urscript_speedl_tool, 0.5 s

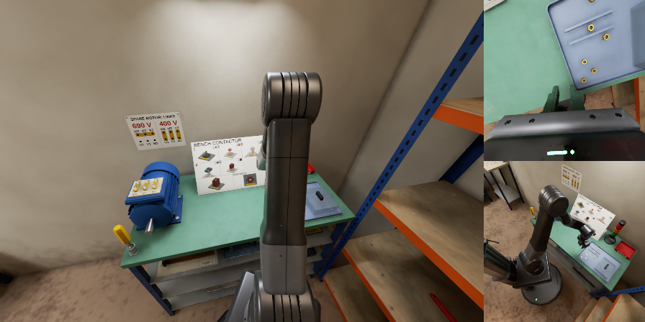R 156 625 544, -1 100 0, 100 1 -6, 21. Base. Camera 739, 0 59 81, 100 0 0

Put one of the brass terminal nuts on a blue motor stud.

speedl(in_tool([0.012, 0.160, 0.132, 0.00, 0.01, 0.15]), a=5)
rq_move(207)
set_base([0.000, 0.000, 0.000])
